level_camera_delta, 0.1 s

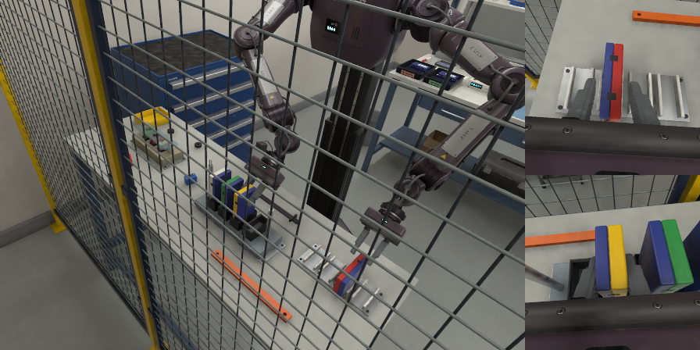R 10 683 743, -54 64 -55, -72 0 70, 28. L 332 715 586, -53 64 -55, -72 0 69, 40. Base. Camera 1651, 6 62 78, 100 -9 0

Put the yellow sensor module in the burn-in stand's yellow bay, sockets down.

R500501501501500500512 L493527493 B500500500
